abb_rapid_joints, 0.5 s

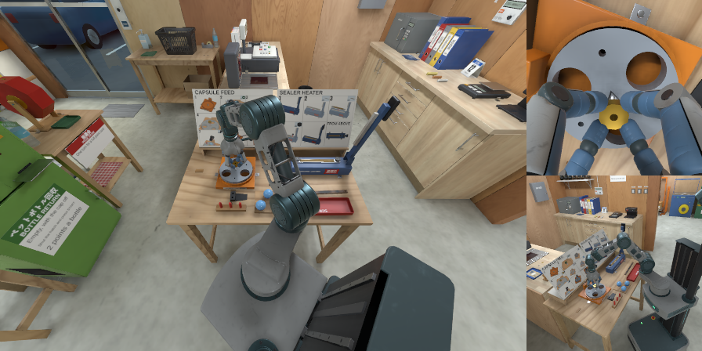R joints 82 -63 33 91 0 56 -121, 491 -301 96, 0 0 -100, -22 98 0, 26, tips 0 -23 157, 22 0 157, 0 22 157, -23 0 157. Torso joints 578. Base. Head -52 50. Camera -11 103 745, 40 -50 -77, -78 -62 0
MoveAbsJ [82.1,-63.5,33.2,91.1,-0.1,55.9,-121.3], vmax, fine, tool0;
g_MoveTo 25.8;
Set_thumb [0.0,-22.7,156.7];
Set_index [22.3,0.0,157.4];
Set_middle [0.0,22.0,157.4];
Set_ring [-22.6,0.0,157.0];
Set_torso [577.6];
Set_base [0.0,0.0,0.0];
Set_head [-51.7,50.1];

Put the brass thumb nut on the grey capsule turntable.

MoveAbsJ [82.1,-63.5,34.1,91.4,-0.4,54.2,-121.1], vmax, fine, tool0;
g_MoveTo 11.0;
Set_thumb [0.0,-12.1,151.8];
Set_index [3.6,0.0,148.4];
Set_middle [0.0,3.2,148.4];
Set_ring [-5.7,0.0,149.0];
Set_head [-51.5,50.0];
